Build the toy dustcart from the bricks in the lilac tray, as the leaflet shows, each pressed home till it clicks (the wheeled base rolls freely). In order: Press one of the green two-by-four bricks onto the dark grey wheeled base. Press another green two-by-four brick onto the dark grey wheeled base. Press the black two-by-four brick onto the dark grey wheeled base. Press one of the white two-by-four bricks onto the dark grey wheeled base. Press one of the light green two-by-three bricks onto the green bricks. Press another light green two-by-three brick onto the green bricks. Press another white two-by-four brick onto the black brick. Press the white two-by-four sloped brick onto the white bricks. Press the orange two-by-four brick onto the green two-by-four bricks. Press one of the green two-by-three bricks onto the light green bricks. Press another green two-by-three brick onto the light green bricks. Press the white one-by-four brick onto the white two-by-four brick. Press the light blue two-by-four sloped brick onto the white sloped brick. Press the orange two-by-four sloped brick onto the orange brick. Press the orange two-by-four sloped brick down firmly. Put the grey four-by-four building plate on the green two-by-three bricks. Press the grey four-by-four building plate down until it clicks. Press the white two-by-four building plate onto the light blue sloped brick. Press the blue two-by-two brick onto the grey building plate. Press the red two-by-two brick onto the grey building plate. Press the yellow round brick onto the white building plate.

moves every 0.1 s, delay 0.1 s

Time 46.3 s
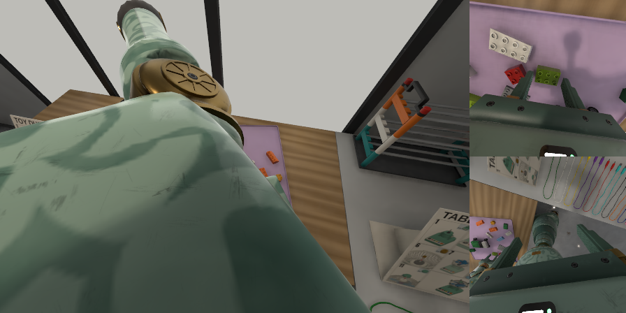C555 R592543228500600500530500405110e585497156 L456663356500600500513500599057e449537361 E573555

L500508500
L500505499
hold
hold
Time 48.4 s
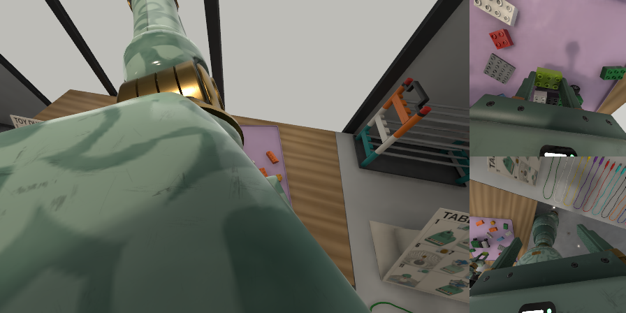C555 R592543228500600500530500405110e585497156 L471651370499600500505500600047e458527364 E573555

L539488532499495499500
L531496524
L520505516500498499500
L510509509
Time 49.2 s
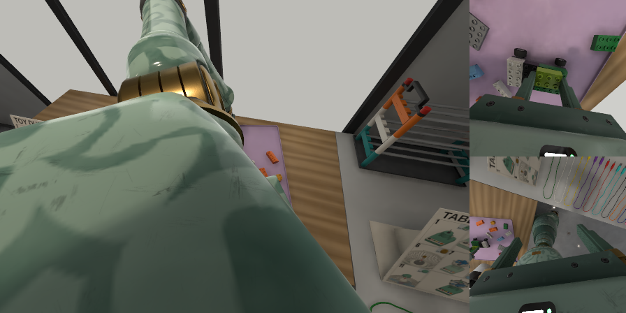C555 R593543228500600500530500405110e585497156 L487651384500600500499500600047e461532366 E573555

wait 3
L501501501501500501500
L503502501502501501500
L502503501
L500503500
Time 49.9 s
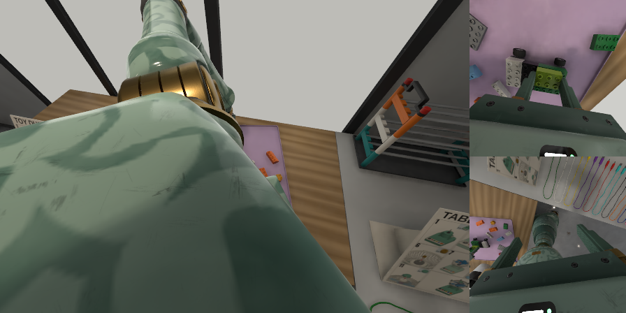C555 R592543228500600500530500405110e585497156 L488652384499600501499499600047e461532366 E573555

L499502500
L500501500
L500504500
L500507499
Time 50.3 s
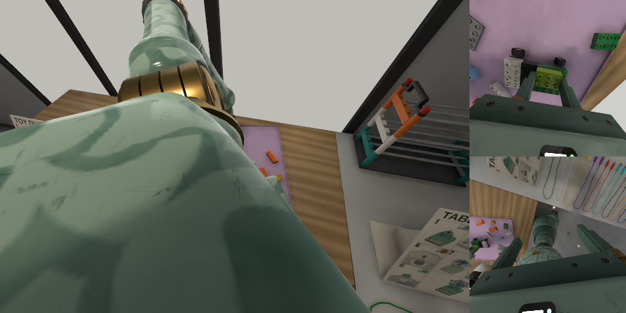C555 R592543228500600500530500405110e585497156 L488653384499600501499499600047e461534366 E573555

L500509499
L500510499
L500510499
hold
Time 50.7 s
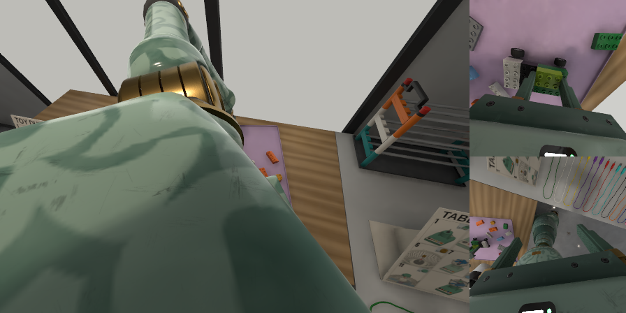C555 R593543228500600500530500405110e585497157 L488654385499600502499498600047e462535366 E573555

L499506500
L500502500
L500501500
hold
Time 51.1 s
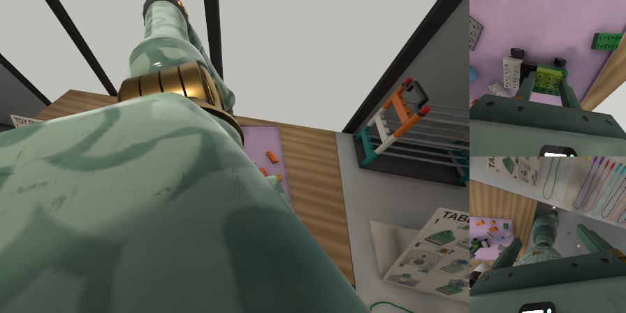C555 R592543228500600500530500405110e585497156 L488654385499600502499498600047e462534366 E573555

hold
hold
hold
hold
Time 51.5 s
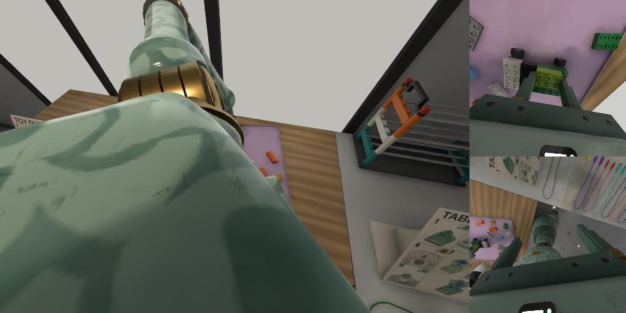C555 R592543228500600500530500405110e585497157 L488654384499600502499498600047e462534366 E573555

hold
hold
hold
hold
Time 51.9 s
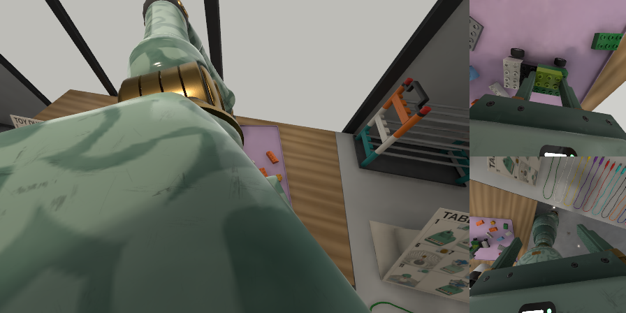C555 R592543228500600500530500405110e585497156 L488654384499600502499498600047e462534366 E573555

L500500499500500500510
L500500499500500500509
L500498500
L499494500
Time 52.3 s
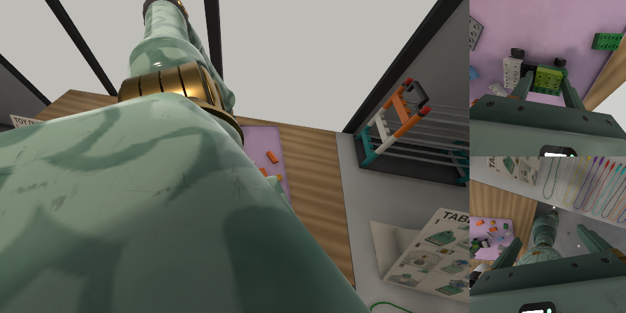C555 R592543228500600500530500405110e585497156 L488654384499600502499498600056e462534366 E573555

L499485500
L499477497
L498477483499502500500
L495482468499504500500
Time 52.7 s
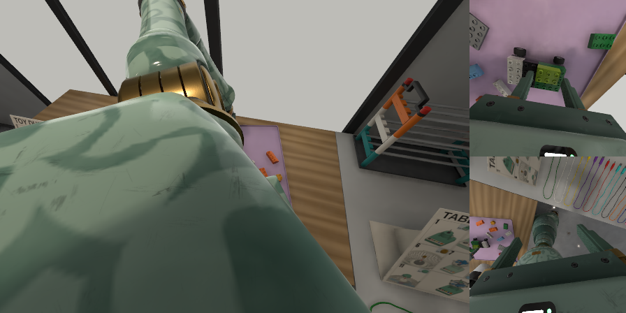C555 R592543228500600500530500405110e585497156 L488648384499600502499498600056e461529365 E573555

L492492454500506500500
L492503445500508500500
L492509441499510500500
L492510442500510500500
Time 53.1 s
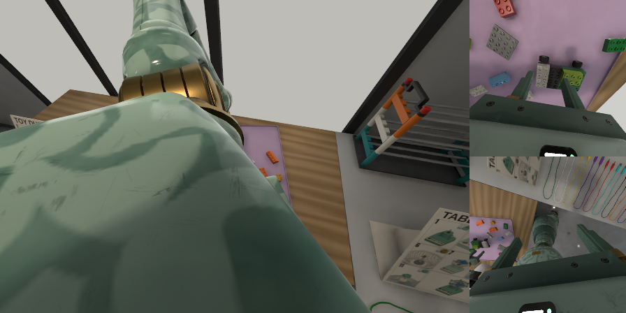C555 R592543228500600500530500405110e585497156 L485644365499600501508499600056e461522364 E573555

L491511443500511500500
L491511443500511500500
L491511443499510500500
L492512442499510500500
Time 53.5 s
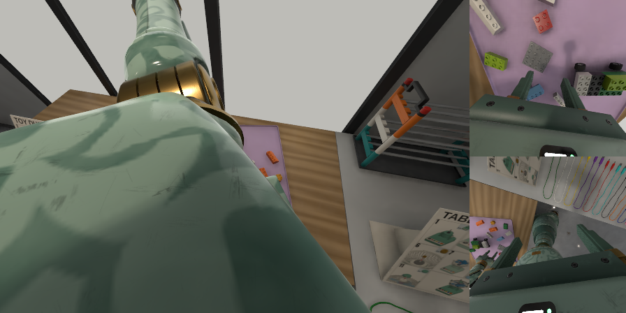C555 R592543228500600500530500405110e585497156 L481649340499600501524499597056e459530365 E573555

L492514443500509500500
L492517446500508500500
L494519461500506500500
L496519477500503500500
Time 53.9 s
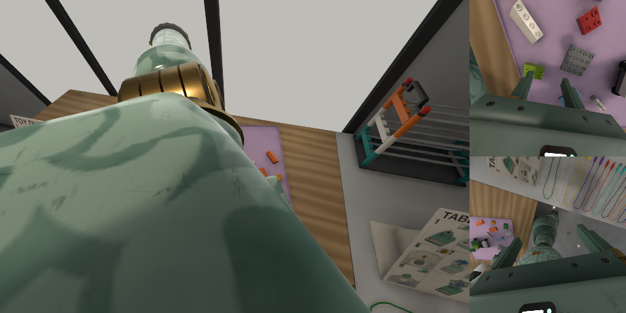C555 R592543228500600500530500405110e585497156 L478655316500600500537500593056e461550364 E573555

L498514490
L499508497
L500504500
Le504500501
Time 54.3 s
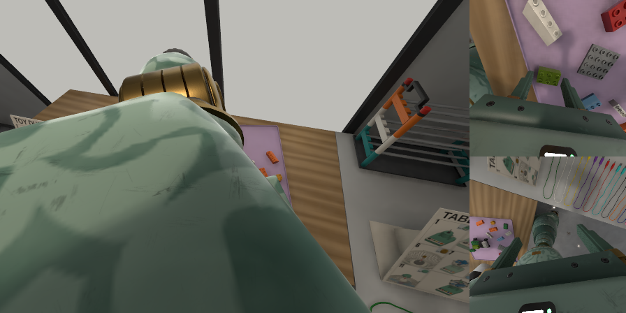C555 R592543228500600500530500405110e585497156 L477661309500600500539500592056e461560362 E573555

hold
hold
hold
hold
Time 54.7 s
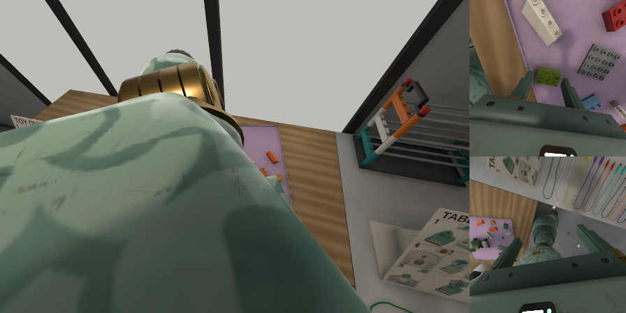C555 R593543228500600500530500405110e585498156 L477662310500600500539500592056e463560362 E573555

L503502500
L505504500
L504508500
L501510500
L500508499
